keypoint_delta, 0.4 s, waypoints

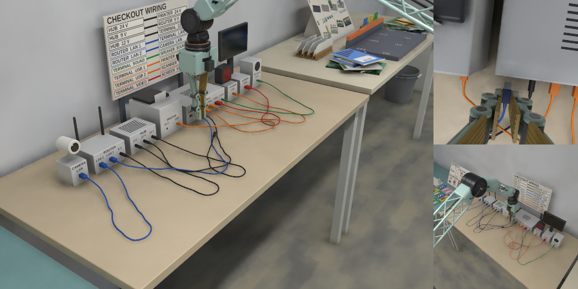R -69 711 1595, 0 100 -2, 60 1 80, 12. Base. Camera 1567, 0 47 88, 100 1 0

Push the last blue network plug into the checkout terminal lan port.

R497506502509501514495499494 B500500500
